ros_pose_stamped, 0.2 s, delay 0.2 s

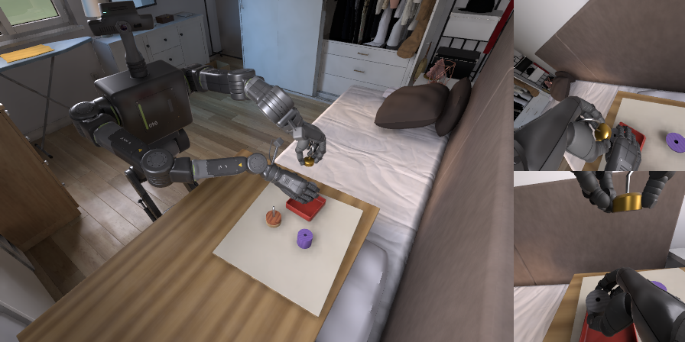R 666 208 97, 21 67 -71, 98 -15 14, 41, tips 15 18 124, 22 74 126, 4 74 126, -13 68 122, -27 70 109. L 678 159 268, 0 -1 -100, -47 -88 1, 26, tips 15 -25 124, 22 -67 125, 4 -66 125, -12 -61 122, -28 -63 109. Base. Camera 995 -364 779, -53 51 -68, 72 70 -4
right_pose: {position: {x: 0.6662, y: 0.2078, z: 0.0974}, orientation: {x: -0.684, y: -0.622, z: -0.328, w: 0.193}}
right_gripper: {position: 0.0408}
right_thumb: {thumb_x: 0.0148, thumb_y: 0.0180, thumb_z: 0.1245}
right_index: {index_x: 0.0217, index_y: 0.0736, index_z: 0.1256}
right_middle: {middle_x: 0.0038, middle_y: 0.0741, middle_z: 0.1258}
right_ring: {ring_x: -0.0126, ring_y: 0.0681, ring_z: 0.1219}
right_little: {little_x: -0.0275, little_y: 0.0698, little_z: 0.1091}
left_pose: {position: {x: 0.6778, y: 0.1586, z: 0.2677}, orientation: {x: 0.970, y: -0.243, z: 0.000, w: 0.003}}
left_gripper: {position: 0.0257}
left_thumb: {thumb_x: 0.0155, thumb_y: -0.0255, thumb_z: 0.1243}
left_index: {index_x: 0.0218, index_y: -0.0665, index_z: 0.1255}
left_middle: {middle_x: 0.0036, middle_y: -0.0658, middle_z: 0.1247}
left_ring: {ring_x: -0.0124, ring_y: -0.0610, ring_z: 0.1218}
left_little: {little_x: -0.0280, little_y: -0.0631, little_z: 0.1092}
base: {forward: 0.0000, left: 0.0000, turn_left: 0.000}

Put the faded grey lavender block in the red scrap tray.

right_pose: {position: {x: 0.6659, y: 0.2087, z: 0.0940}, orientation: {x: -0.684, y: -0.622, z: -0.328, w: 0.193}}
right_gripper: {position: 0.0264}
right_thumb: {thumb_x: 0.0153, thumb_y: 0.0322, thumb_z: 0.1221}
right_index: {index_x: 0.0212, index_y: 0.0654, index_z: 0.1243}
right_middle: {middle_x: 0.0041, middle_y: 0.0691, middle_z: 0.1246}
right_ring: {ring_x: -0.0126, ring_y: 0.0676, ring_z: 0.1218}
right_little: {little_x: -0.0274, little_y: 0.0697, little_z: 0.1090}
left_pose: {position: {x: 0.6776, y: 0.1584, z: 0.2682}, orientation: {x: 0.970, y: -0.243, z: 0.000, w: 0.003}}
left_gripper: {position: 0.0111}
left_thumb: {thumb_x: 0.0169, thumb_y: -0.0434, thumb_z: 0.1194}
left_index: {index_x: 0.0201, index_y: -0.0539, index_z: 0.1217}
left_middle: {middle_x: 0.0046, middle_y: -0.0611, middle_z: 0.1238}
left_ring: {ring_x: -0.0124, ring_y: -0.0609, ring_z: 0.1218}
left_little: {little_x: -0.0279, little_y: -0.0630, little_z: 0.1092}
